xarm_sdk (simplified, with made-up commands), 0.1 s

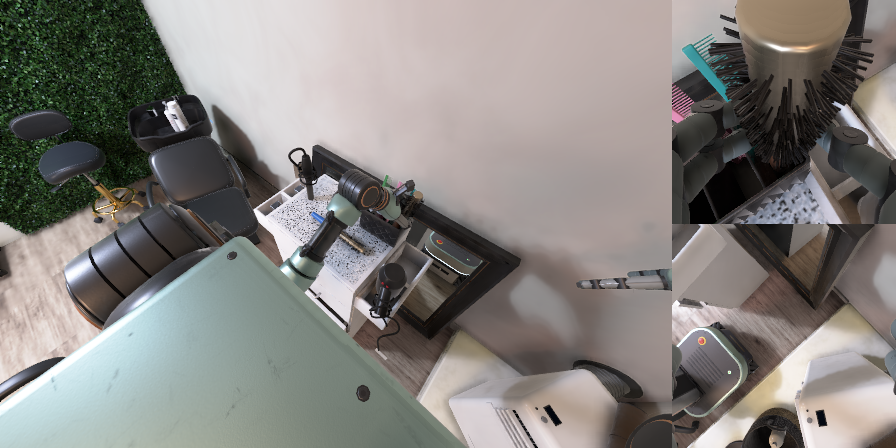R 654 -253 223, 13 37 -92, 75 -64 -15, 126, tips 0 -75 146, 12 74 147, -12 74 147. L 566 194 174, 66 -27 -70, -52 -83 -18, 35, tips 0 26 145, 12 -25 146, -12 -27 146. Camera 110 50 699, 44 40 -80, 67 -74 0
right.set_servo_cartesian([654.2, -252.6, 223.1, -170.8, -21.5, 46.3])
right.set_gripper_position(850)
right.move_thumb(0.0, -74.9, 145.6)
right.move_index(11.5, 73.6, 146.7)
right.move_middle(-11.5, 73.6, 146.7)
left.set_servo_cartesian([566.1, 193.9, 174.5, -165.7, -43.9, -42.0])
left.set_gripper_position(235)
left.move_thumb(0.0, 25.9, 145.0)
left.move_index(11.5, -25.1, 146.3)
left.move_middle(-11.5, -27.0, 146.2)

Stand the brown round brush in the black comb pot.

right.set_servo_cartesian([654.2, -252.7, 223.1, -170.8, -21.5, 46.3])
left.set_servo_cartesian([563.7, 194.6, 165.5, -165.8, -43.9, -41.9])
left.set_gripper_position(134)
left.move_thumb(0.0, 0.6, 134.6)
left.move_index(11.5, -5.1, 139.4)
left.move_middle(-11.5, -6.1, 139.3)
